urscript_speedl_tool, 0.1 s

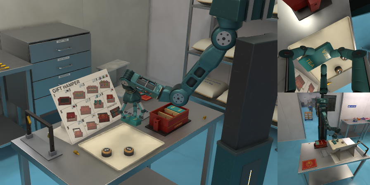R 7 825 1567, 12 98 -16, -13 -15 -98, 48, tips 0 -36 143, 23 13 137, -30 17 140. Base. Camera 936, 2 40 92, 100 -4 0

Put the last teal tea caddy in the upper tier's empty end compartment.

speedl(in_tool([0.210, -0.144, -0.078, -0.18, -0.32, -0.02]), a=5)
rq_move(198)
set_thumb([0.000, 0.000, 0.000])
set_index([0.000, 0.000, 0.000])
set_middle([0.000, 0.000, 0.000])
set_base([0.000, 0.000, 0.00])
